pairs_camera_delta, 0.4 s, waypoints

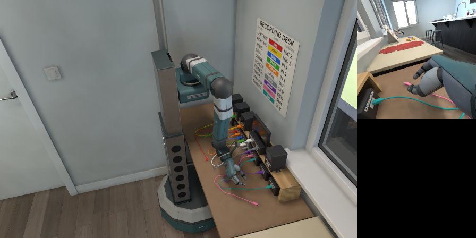R 340 321 1380, 76 64 11, -39 58 -72, 11, tips 15 28 124, 16 65 125, 7 44 75. Base. Camera 1219, -9 -79 -60

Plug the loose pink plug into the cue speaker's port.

position x=+3 y=+83 z=-17 rotation rx=-0.1 ry=+4.0 rz=+0.6 grip=+1 thumb thumb_x=+0 thumb_y=+0 thumb_z=+0 index index_x=+0 index_y=+0 index_z=+0 middle middle_x=+0 middle_y=+0 middle_z=+0
